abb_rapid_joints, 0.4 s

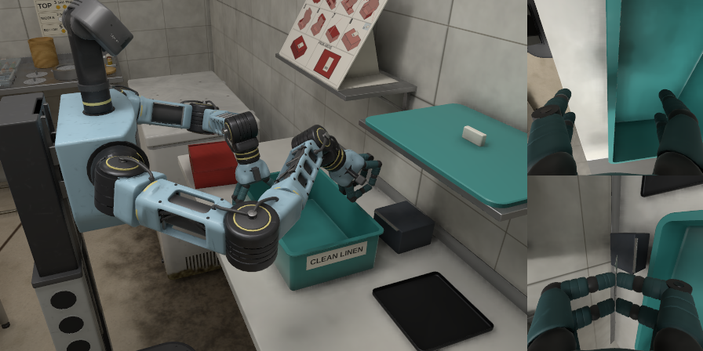R joints 78 51 -74 103 45 -66 -126, 647 -207 1053, 76 4 -64, -64 -3 -77, 0, tips 19 -5 108, 19 6 108, -19 6 108, -19 -6 107. L joints 71 8 -73 102 -114 94 89, 400 -90 971, 14 -21 -97, 99 4 13, 112, tips 19 66 131, 19 -66 131, -19 -66 131, -19 66 131. Torso joints 698. Base. Camera 86 -1005 1602, 29 82 -48, 94 -34 -1
T_ROB_R: MoveAbsJ [78.3,50.6,-73.8,102.9,45.5,-65.7,-126.2], vmax, fine, tool0;
T_ROB_R: g_MoveTo 0.0;
T_ROB_R: Set_thumb [18.6,-5.3,107.6];
T_ROB_R: Set_index [18.6,6.5,107.6];
T_ROB_R: Set_middle [-18.6,5.6,107.7];
T_ROB_R: Set_ring [-18.6,-6.4,107.3];
T_ROB_L: MoveAbsJ [71.2,8.4,-73.3,102.4,-113.8,94.4,88.7], vmax, fine, tool0;
T_ROB_L: g_MoveTo 111.7;
T_ROB_L: Set_thumb [18.6,66.0,130.9];
T_ROB_L: Set_index [18.6,-66.4,131.0];
T_ROB_L: Set_middle [-18.6,-66.3,130.8];
T_ROB_L: Set_ring [-18.6,66.1,130.7];
Set_torso [697.9];
Set_base [0.0,0.0,0.0];

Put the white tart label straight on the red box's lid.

T_ROB_R: MoveAbsJ [77.9,49.8,-74.2,109.3,41.5,-70.3,-119.9], vmax, fine, tool0;
T_ROB_R: g_MoveTo 0.2;
T_ROB_R: Set_thumb [18.6,-1.5,105.0];
T_ROB_R: Set_index [18.6,2.1,104.6];
T_ROB_R: Set_middle [-18.6,1.6,105.5];
T_ROB_R: Set_ring [-18.6,-0.5,102.5];
T_ROB_L: MoveAbsJ [76.3,13.9,-67.6,104.6,-105.5,101.3,85.2], vmax, fine, tool0;
T_ROB_L: Set_index [18.6,-66.3,131.1];
T_ROB_L: Set_middle [-18.6,-66.2,130.9];
T_ROB_L: Set_ring [-18.6,66.1,130.8];
